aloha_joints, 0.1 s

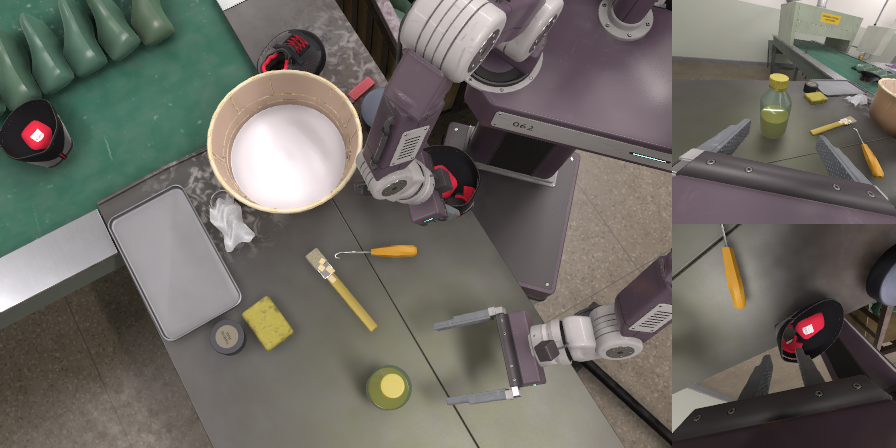R joints 24 39 127 26 42 13, 274 -198 104, -24 43 -87, -88 -48 0, 40. L joints -16 67 90 118 50 18, 546 -131 101, 37 -81 -46, -92 -39 -6, 110. Torso joints 697. Camera 674 -281 1192, -27 -8 -96, -27 96 -1
[-0.271, 1.177, 1.578, 2.054, 0.872, 0.318, 1.00, 0.422, 0.673, 2.211, 0.460, 0.738, 0.230, 0.36, 0.697]

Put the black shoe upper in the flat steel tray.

[-0.291, 1.254, 1.564, 2.232, 0.914, 0.272, 1.00, 0.423, 0.673, 2.211, 0.460, 0.739, 0.225, 0.36, 0.697]
